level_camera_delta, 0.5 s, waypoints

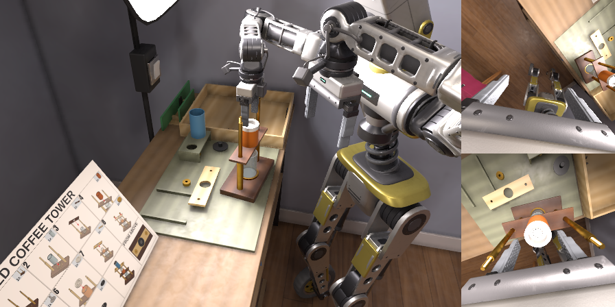R 54 599 990, 0 100 0, 38 0 93, 74. L 190 417 645, 0 100 0, -37 0 93, 110. Base. Camera 1664, 0 60 80, 100 1 0

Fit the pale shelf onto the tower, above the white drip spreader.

R465500510500473500447 L500500500 B500500500
